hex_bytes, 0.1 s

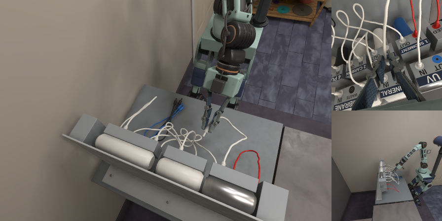R 59 611 267, -28 79 -55, 84 -7 -53, 12. Base. Camera 948, -12 87 47, 99 14 0

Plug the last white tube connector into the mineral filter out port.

74C81B8427E07CA773FFF800800800
